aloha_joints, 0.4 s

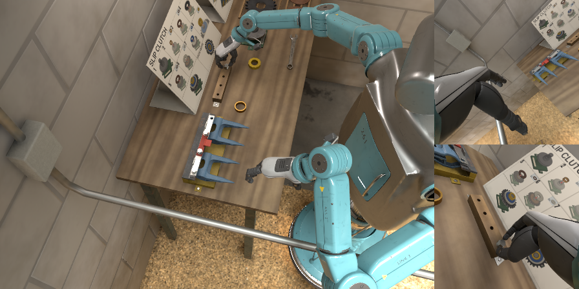R joints 9 63 -10 56 95 -44 -46, 409 -624 906, 0 0 -100, 100 8 0, 12, tips 15 28 124, 15 66 125, 7 43 74. L joints 82 25 -50 122 64 -108 55, 408 60 1263, 0 0 -100, -90 43 0, 96, tips 15 12 123, 21 -106 124, 4 -107 125. Torso joints 430. Base. Camera 584 468 2256, -5 -48 -88, -98 18 -5
[1.428, 0.428, -0.877, 2.128, 1.113, -1.877, 0.952, 1.00, 0.015, 0.012, 0.123, 0.021, -0.106, 0.124, 0.004, -0.107, 0.125, 0.164, 1.092, -0.173, 0.981, 1.654, -0.762, -0.796, 0.12, 0.015, 0.028, 0.124, 0.015, 0.066, 0.125, 0.007, 0.043, 0.074, 0.430, 0.000, 0.000, 0.000]

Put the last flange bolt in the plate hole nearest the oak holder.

[1.428, 0.428, -0.877, 2.128, 1.113, -1.877, 0.952, 1.00, 0.015, 0.012, 0.123, 0.021, -0.106, 0.124, 0.004, -0.107, 0.125, 0.164, 1.093, -0.173, 0.982, 1.654, -0.762, -0.795, 0.03, 0.015, 0.033, 0.124, 0.015, 0.059, 0.125, 0.006, 0.043, 0.074, 0.430, 0.000, 0.000, 0.000]
